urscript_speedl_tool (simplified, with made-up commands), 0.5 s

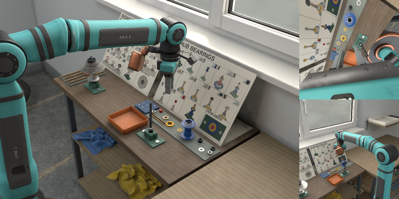R 72 667 1119, 0 100 -1, -27 -1 -96, 32. Camera 873, 0 54 84, 100 0 0

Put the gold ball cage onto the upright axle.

speedl(in_tool([-0.021, -0.091, 0.188, 0.00, 0.00, -0.61]), a=5)
rq_move(180)
